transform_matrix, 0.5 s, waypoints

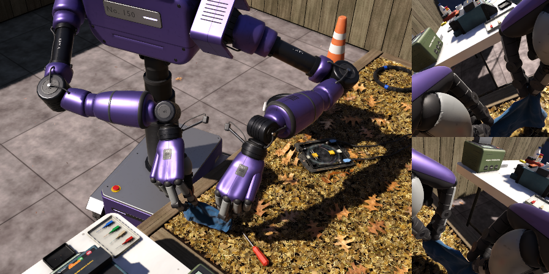R 518 439 690, -7 33 -94, 98 20 0, 0, tips 22 78 216, 43 90 221, 11 109 218, -18 75 97, -39 73 88. L 511 584 690, 0 -8 -100, -100 5 0, 0, tips 26 -71 215, 41 -85 219, 11 -92 217, -18 -75 98, -39 -73 89. Camera 1665 1085 2066, -69 -35 -63, -45 89 0
right matrix: -0.191 0.979 -0.069 0.518 0.921 0.203 0.332 0.439 0.339 0.000 -0.941 0.690; gripper: 0.000; thumb: 0.022 0.078 0.216; index: 0.043 0.090 0.221; middle: 0.011 0.109 0.218; ring: -0.018 0.075 0.097; little: -0.039 0.073 0.088
left matrix: -0.053 -0.999 -0.004 0.511 -0.995 0.054 -0.085 0.584 0.085 0.000 -0.996 0.690; gripper: 0.000; thumb: 0.026 -0.071 0.215; index: 0.041 -0.085 0.219; middle: 0.011 -0.092 0.217; ring: -0.018 -0.075 0.098; little: -0.039 -0.073 0.089

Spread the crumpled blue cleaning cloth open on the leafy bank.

right matrix: -0.203 0.977 -0.061 0.530 0.921 0.212 0.328 0.436 0.333 0.010 -0.943 0.680; thumb: 0.027 0.081 0.215; index: 0.040 0.083 0.218; little: -0.038 0.072 0.089
left matrix: -0.054 -0.998 0.014 0.523 -0.995 0.053 -0.083 0.583 0.082 -0.019 -0.996 0.681; thumb: 0.028 -0.077 0.213; index: 0.039 -0.079 0.217; middle: 0.011 -0.091 0.216; ring: -0.017 -0.075 0.098; little: -0.038 -0.073 0.089
